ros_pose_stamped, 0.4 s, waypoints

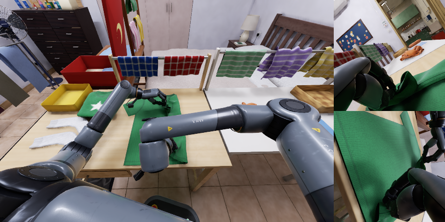R 335 58 814, 14 -49 -86, 81 55 -18, 0, tips 16 50 119, 24 54 124, 6 57 125, -13 51 121. L 604 176 831, 17 -55 -82, -39 72 -57, 0, tips 16 -48 120, 25 -59 125, 6 -57 123, -13 -54 121. Base. Head 15 47. Camera 127 21 1305, 66 18 -73, 26 -97 0
right_pose: {position: {x: 0.3350, y: 0.0584, z: 0.8141}, orientation: {x: 0.431, y: 0.863, z: -0.194, w: 0.177}}
right_gripper: {position: 0.0000}
right_thumb: {thumb_x: 0.0159, thumb_y: 0.0502, thumb_z: 0.1188}
right_index: {index_x: 0.0241, index_y: 0.0539, index_z: 0.1238}
right_middle: {middle_x: 0.0056, middle_y: 0.0567, middle_z: 0.1246}
right_ring: {ring_x: -0.0129, ring_y: 0.0505, ring_z: 0.1212}
left_pose: {position: {x: 0.6042, y: 0.1762, z: 0.8306}, orientation: {x: -0.217, y: 0.928, z: -0.301, w: 0.022}}
left_gripper: {position: 0.0000}
left_thumb: {thumb_x: 0.0163, thumb_y: -0.0477, thumb_z: 0.1196}
left_index: {index_x: 0.0246, index_y: -0.0593, index_z: 0.1246}
left_middle: {middle_x: 0.0056, middle_y: -0.0573, middle_z: 0.1233}
left_ring: {ring_x: -0.0132, ring_y: -0.0542, ring_z: 0.1213}
base: {forward: 0.0000, left: 0.0000, turn_left: 0.000}
head: {pan: 0.262, tilt: 0.821}

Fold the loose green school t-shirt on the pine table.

right_pose: {position: {x: 0.3341, y: 0.0631, z: 0.8053}, orientation: {x: 0.430, y: 0.861, z: -0.200, w: 0.185}}
right_thumb: {thumb_x: 0.0213, thumb_y: 0.0697, thumb_z: 0.1079}
right_index: {index_x: 0.0231, index_y: 0.0369, index_z: 0.1157}
right_middle: {middle_x: 0.0056, middle_y: 0.0466, middle_z: 0.1199}
right_ring: {ring_x: -0.0130, ring_y: 0.0514, ring_z: 0.1212}
left_pose: {position: {x: 0.6022, y: 0.1845, z: 0.8166}, orientation: {x: -0.216, y: 0.925, z: -0.313, w: 0.023}}
left_thumb: {thumb_x: 0.0208, thumb_y: -0.0695, thumb_z: 0.1075}
left_index: {index_x: 0.0227, index_y: -0.0399, index_z: 0.1165}
left_middle: {middle_x: 0.0056, middle_y: -0.0510, middle_z: 0.1200}
left_ring: {ring_x: -0.0133, ring_y: -0.0541, ring_z: 0.1213}
base: {forward: 0.0001, left: 0.0000, turn_left: 0.000}
